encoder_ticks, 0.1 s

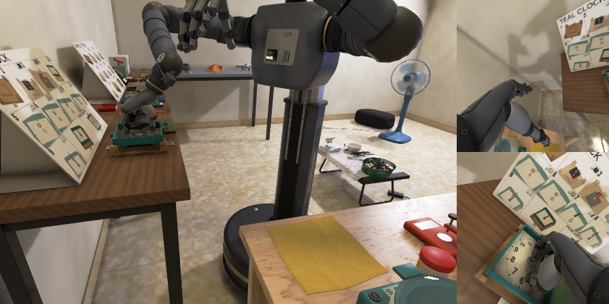R joints 100 28 -120 99 -124 72 -71, 594 -147 894, 0 0 -100, 90 -44 0, 8, tips 16 31 106, 20 63 109, 7 45 69, -10 41 63, -22 41 56. L joints 86 33 -54 98 58 -103 50, 591 156 1153, 0 0 -100, -100 0 0, 96, tips 15 12 123, 21 -106 124, 4 -106 125, -13 -107 122, -28 -104 102. Torso joints 679. Base. Camera 947 544 1166, -67 -63 -40, -69 72 2
3186,2368,687,3175,639,2866,1240,8,16,31,106,20,63,109,7,45,69,-10,41,63,-22,41,56,3030,2425,1435,3158,2705,873,2614,96,15,12,123,21,-106,124,4,-106,125,-13,-107,122,-28,-104,102,679,0,0,2048

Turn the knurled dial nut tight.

3186,2368,687,3174,639,2866,1240,5,6,33,106,29,60,108,7,45,70,-10,41,63,-22,41,56,3030,2425,1435,3158,2705,873,2614,96,15,12,123,21,-106,124,4,-106,125,-13,-107,122,-28,-104,102,680,0,0,2048
